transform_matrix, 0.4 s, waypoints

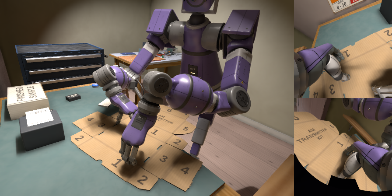R 476 -63 27, 1 3 -100, -9 100 3, 96, tips 15 -12 123, 21 106 124, 5 106 125, -13 107 122. L 585 58 49, -24 -12 -96, -96 -8 26, 57, tips 15 -11 124, 21 -83 126, 4 -83 125, -12 -83 122. Base. Camera 917 334 419, -74 -53 -41, -60 80 5
right matrix: -0.996 -0.086 0.013 0.476 -0.086 0.996 0.032 -0.063 -0.016 0.031 -0.999 0.027; gripper: 0.096; thumb: 0.015 -0.012 0.123; index: 0.021 0.106 0.124; middle: 0.005 0.106 0.125; ring: -0.013 0.107 0.122
left matrix: 0.107 -0.964 -0.245 0.585 -0.989 -0.078 -0.124 0.058 0.101 0.256 -0.962 0.049; gripper: 0.057; thumb: 0.015 -0.011 0.124; index: 0.021 -0.083 0.126; middle: 0.004 -0.083 0.125; ring: -0.012 -0.083 0.122
base: 0.000 0.000 0.000

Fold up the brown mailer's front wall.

right matrix: -0.997 -0.080 0.001 0.460 -0.080 0.997 -0.002 -0.062 -0.001 -0.002 -1.000 0.053; thumb: 0.015 -0.011 0.124; index: 0.021 0.106 0.125; middle: 0.002 0.108 0.127; ring: -0.013 0.106 0.122
left matrix: 0.049 -0.969 -0.243 0.637 -0.994 -0.022 -0.110 0.028 0.101 0.247 -0.964 0.053; middle: 0.004 -0.084 0.125
base: 0.000 -0.001 0.000
